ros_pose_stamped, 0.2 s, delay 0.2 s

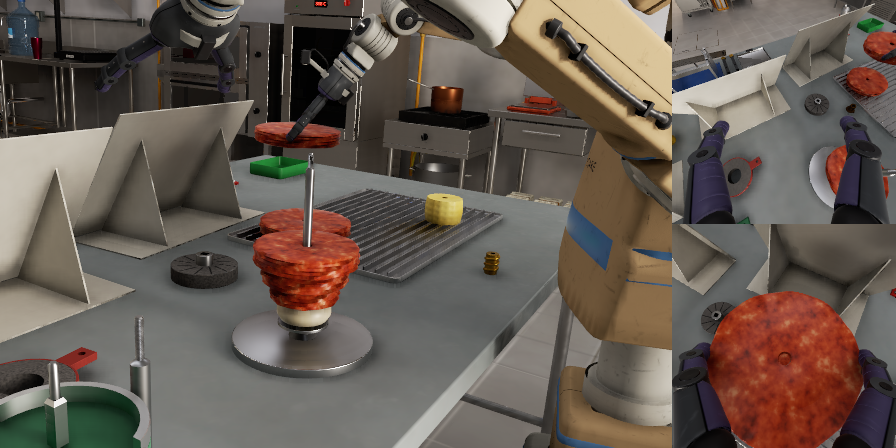R 639 -289 1076, 59 17 -79, 28 -96 0, 126, tips 0 -88 138, 0 89 136. L 600 227 1198, 62 -49 -61, -62 -78 0, 126, tips 0 75 146, 0 -74 147. Base. Camera 159 936 1267, 29 -92 -27, -95 -31 6
right_pose: {position: {x: 0.6389, y: -0.2891, z: 1.0756}, orientation: {x: -0.936, y: -0.136, z: -0.322, w: 0.046}}
right_gripper: {position: 0.1261}
right_thumb: {thumb_x: 0.0000, thumb_y: -0.0875, thumb_z: 0.1376}
right_index: {index_x: 0.0000, index_y: 0.0894, index_z: 0.1364}
left_pose: {position: {x: 0.6004, y: 0.2268, z: 1.1978}, orientation: {x: 0.846, y: -0.297, z: 0.419, w: 0.145}}
left_gripper: {position: 0.1261}
left_thumb: {thumb_x: 0.0000, thumb_y: 0.0746, thumb_z: 0.1460}
left_index: {index_x: 0.0000, index_y: -0.0740, index_z: 0.1466}
base: {forward: 0.0000, left: 0.0000, turn_left: 0.000}

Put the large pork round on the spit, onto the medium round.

right_pose: {position: {x: 0.6301, y: -0.1920, z: 1.1161}, orientation: {x: -0.917, y: -0.231, z: -0.315, w: 0.077}}
right_thumb: {thumb_x: 0.0000, thumb_y: -0.0569, thumb_z: 0.1483}
right_index: {index_x: 0.0000, index_y: 0.0418, index_z: 0.1489}
left_pose: {position: {x: 0.6002, y: 0.2273, z: 1.1977}, orientation: {x: 0.846, y: -0.297, z: 0.419, w: 0.145}}
base: {forward: 0.0002, left: -0.0002, turn_left: 0.000}
